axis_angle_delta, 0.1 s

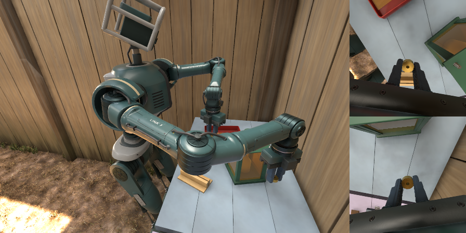R 577 -173 141, 0 1 -100, 89 45 0, 23. L 348 32 163, 1 1 -100, 82 -57 0, 23. Base. Camera 385 -665 614, -27 85 -45, 96 27 -6

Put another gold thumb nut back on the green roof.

right position: 0.0 3.5 4.0; rotation: 0.67 0.50 -0.55 0.1; gripper: 0.0
left position: 2.8 -0.6 4.5; rotation: 0.00 0.00 1.00 14.1; gripper: 0.0
base: 0.0 0.0 0.0
